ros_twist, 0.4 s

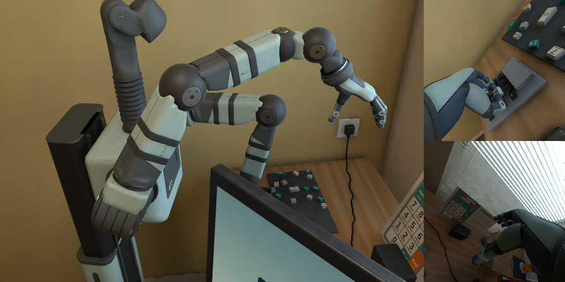R 562 15 564, 0 0 -100, 100 0 0, 81, tips 13 -10 103, 18 89 104, 3 90 105, -11 90 102. L 289 304 28, 2 -1 -100, 26 -97 1, 7, tips 14 -26 91, 15 -51 92, 6 -38 53, -8 -36 47. Base. Camera 402 -822 1065, -16 81 -56, 99 16 -6

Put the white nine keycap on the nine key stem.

right_twist: {linear: {x: 0.000, y: 0.000, z: 0.000}, angular: {x: 0.00, y: 0.00, z: 0.00}}
right_gripper: {position: 0.081}
right_thumb: {thumb_x: 0.000, thumb_y: 0.000, thumb_z: 0.000}
right_index: {index_x: 0.000, index_y: 0.000, index_z: 0.000}
right_middle: {middle_x: 0.000, middle_y: 0.000, middle_z: 0.000}
right_ring: {ring_x: 0.000, ring_y: 0.000, ring_z: 0.000}
left_twist: {linear: {x: 0.000, y: 0.000, z: -0.010}, angular: {x: 0.00, y: 0.00, z: 0.00}}
left_gripper: {position: 0.004}
left_thumb: {thumb_x: -0.001, thumb_y: 0.016, thumb_z: 0.006}
left_index: {index_x: -0.003, index_y: -0.016, index_z: 0.007}
left_middle: {middle_x: 0.000, middle_y: 0.000, middle_z: 0.000}
left_ring: {ring_x: 0.000, ring_y: 0.000, ring_z: 0.000}
cmd_vel: {linear: {x: 0.000, y: 0.000}, angular: {z: 0.000}}
